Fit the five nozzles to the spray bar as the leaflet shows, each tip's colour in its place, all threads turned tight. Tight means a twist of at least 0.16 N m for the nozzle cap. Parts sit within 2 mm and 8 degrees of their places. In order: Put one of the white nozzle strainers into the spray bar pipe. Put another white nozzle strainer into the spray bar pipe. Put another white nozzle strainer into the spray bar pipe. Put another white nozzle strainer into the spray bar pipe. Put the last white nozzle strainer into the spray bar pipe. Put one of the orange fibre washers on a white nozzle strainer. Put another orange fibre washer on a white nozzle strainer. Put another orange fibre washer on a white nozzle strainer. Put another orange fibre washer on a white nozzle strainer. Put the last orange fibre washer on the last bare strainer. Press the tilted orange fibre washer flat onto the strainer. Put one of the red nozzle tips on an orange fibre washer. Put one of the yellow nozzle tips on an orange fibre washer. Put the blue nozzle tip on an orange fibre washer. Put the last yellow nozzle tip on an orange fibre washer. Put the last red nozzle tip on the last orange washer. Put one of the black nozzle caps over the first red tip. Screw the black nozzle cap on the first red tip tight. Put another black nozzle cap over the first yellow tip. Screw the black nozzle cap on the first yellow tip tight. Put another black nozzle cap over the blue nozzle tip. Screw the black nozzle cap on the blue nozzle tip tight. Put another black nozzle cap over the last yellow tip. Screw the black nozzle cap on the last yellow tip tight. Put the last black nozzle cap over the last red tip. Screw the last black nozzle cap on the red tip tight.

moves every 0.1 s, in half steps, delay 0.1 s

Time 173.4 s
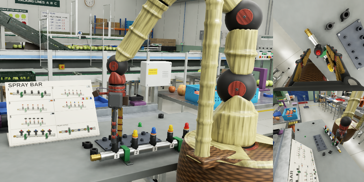C510 R483591512500600500495500600063e546440493

R501496498500392500500
R503496500500388500500
R504498498500386500500
R503496500500386500500
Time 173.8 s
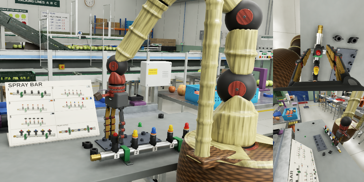C510 R483591512500600500424500564063e546440493

R503496500500388500500
R503496500500388500500
R503498500500388500500
R503498500500388500500
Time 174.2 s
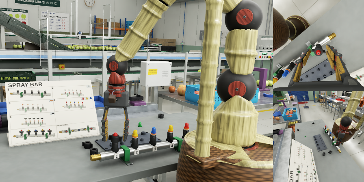C510 R483591512500600500401500487063e546440493

R503496500500388500500
R503496500500388500500
R502496501500388500500
R502498501500386500500
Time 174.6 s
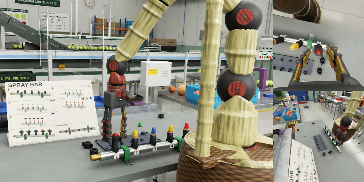C510 R483591512500600500443500418063e545440493

R503498500500386500500
R503496500500388500500
R503496500500388500500
R501496498500388500500
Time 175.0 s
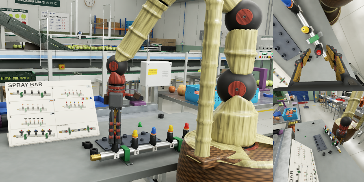C510 R483591513500600500523500403063e545440493

R501498498500388500500
R501498498500388500500
R503498500500388500500
R504496498500388500500
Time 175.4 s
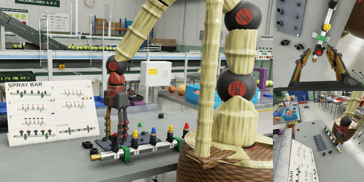C510 R483591513500600500587500451063e545440494

R504496498499386502500
R504496498499386502500
R503496500500388500500
R501496498502388501460
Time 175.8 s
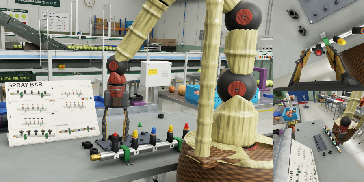C510 R483591512500600500595500532063e545440494

R501498498500388500460
R504498498500396500460
R503496500500434500500
R503496500499474502500
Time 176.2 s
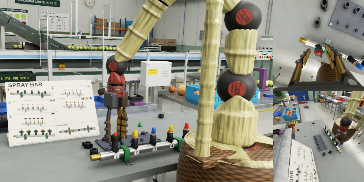C510 R483591512500600500553500585062e545440493

hold
R504496498500500500460
R504496498500502500460
R503496500500502500460
